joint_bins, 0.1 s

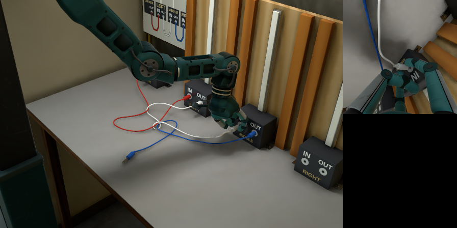R joints 20 31 55 -10 -98 -17, 551 -187 881, 43 -11 -90, 90 0 43, 32, tips 0 30 107, 19 11 152, -19 11 153. Torso joints 814. Base. Camera -311 -823 1638, 56 61 -56, 74 -67 1

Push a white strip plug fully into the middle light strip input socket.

129 126 131 127 127 125 55 128 128 128 128 128 128 128 128 128 128 128 128 128
